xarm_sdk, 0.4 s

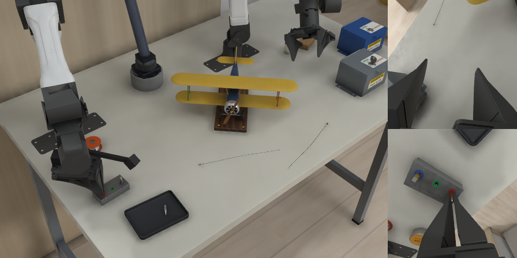R 326 -352 836, 1 -1 -100, 75 -66 1, 5. L 307 360 909, 58 -45 -68, -81 -41 -42, 75. Camera 1027 -638 1665, -58 47 -66, 63 78 0
right.set_servo_cartesian([326.3, -351.9, 836.4, 179.4, 0.2, 48.3])
right.set_gripper_position(62)
left.set_servo_cartesian([307.3, 359.9, 908.6, -148.1, -37.1, -83.7])
left.set_gripper_position(850)

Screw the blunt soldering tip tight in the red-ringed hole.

right.set_servo_cartesian([325.9, -351.5, 836.4, 179.4, 0.2, 46.3])
right.set_gripper_position(232)
left.set_servo_cartesian([307.4, 359.9, 908.7, -148.1, -37.1, -83.7])
